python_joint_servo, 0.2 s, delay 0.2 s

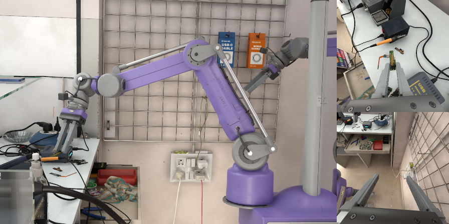R joints -10 2 86 44 75 97, 425 66 357, 4 70 -71, 100 -9 -3, 80. L joints 71 30 109 -27 82 -96, 38 784 196, -50 27 -82, 46 89 1, 17. Torso joints 286. Camera -1303 550 585, 98 -8 -19, -8 -100 4
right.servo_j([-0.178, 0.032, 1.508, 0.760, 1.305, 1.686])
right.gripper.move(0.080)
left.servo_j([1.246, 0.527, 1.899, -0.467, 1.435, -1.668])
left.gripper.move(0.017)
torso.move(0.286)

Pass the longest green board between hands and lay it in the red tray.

right.servo_j([-0.442, 0.100, 1.544, 0.645, 1.227, 1.604])
left.servo_j([1.268, 0.315, 1.874, -0.268, 1.194, -1.238])
left.gripper.move(0.010)
